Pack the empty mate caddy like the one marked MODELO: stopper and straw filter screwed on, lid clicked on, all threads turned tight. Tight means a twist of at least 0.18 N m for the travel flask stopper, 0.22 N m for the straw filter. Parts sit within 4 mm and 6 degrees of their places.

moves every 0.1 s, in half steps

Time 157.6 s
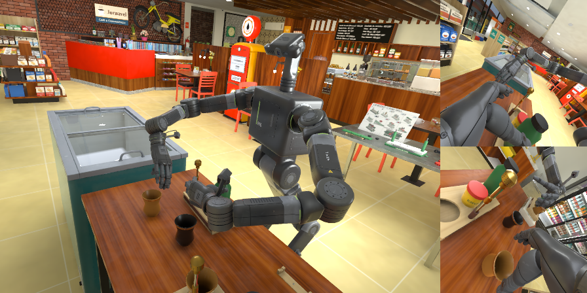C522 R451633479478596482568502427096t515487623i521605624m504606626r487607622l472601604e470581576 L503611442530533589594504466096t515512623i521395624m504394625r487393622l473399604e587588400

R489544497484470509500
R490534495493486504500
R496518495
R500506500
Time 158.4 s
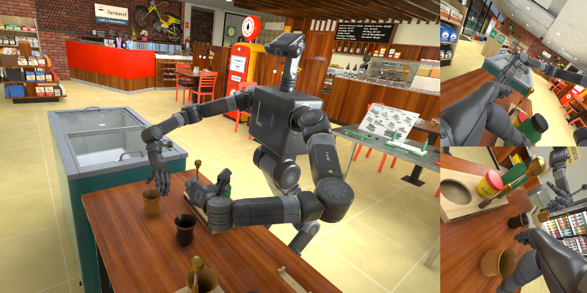C522 R449641478478593472577500437096t515487623i521605624m504606626r487607622l472601604e472587573 L503611443530533589594504466096t515512623i521395624m504394625r487393622l473399604e587588400

R500502500
R497514497
R494528494499500503500
R491536490
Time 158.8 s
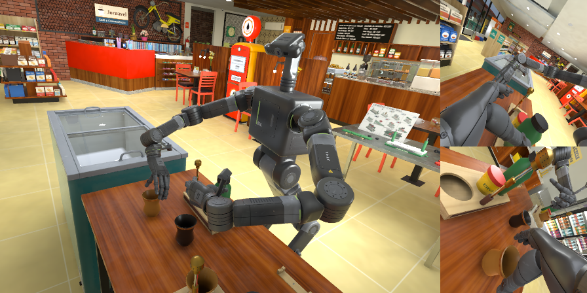C522 R448645476477593472577500437096t515487623i521605624m504606626r487607622l472601604e473588571 L503611443530533589594504466096t515512623i521395624m504394625r487393622l473399604e587588400

R491538490
R494532494
R494524495
R497518497
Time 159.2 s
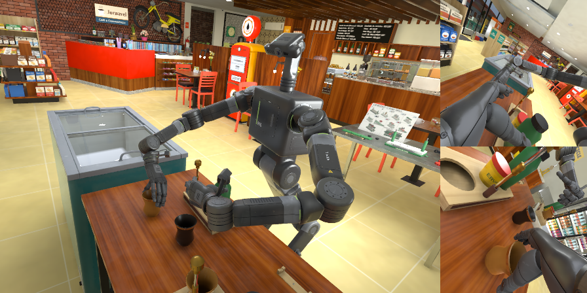C522 R446652474477593472577500437096t515487623i521605624m504606626r487607622l472601604e475592566 L503611443531533589594504466096t515512623i521395624m504394625r487393622l473399604e587588400

R497512499
R498504501
hold
hold
Rt500504501i500492501m500496499r500495500l500495503
